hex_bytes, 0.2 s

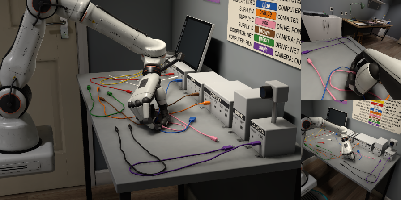R 34 529 1313, 35 91 -24, -59 1 -80, 0, tips 25 57 154, 28 85 155, 9 64 89, -15 61 80, -31 59 72. Base. Camera 1327, 0 31 95, 100 1 0

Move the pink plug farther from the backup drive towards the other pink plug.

8397FC781800800800FF3800800800800800800800800800800800800800800800800800800
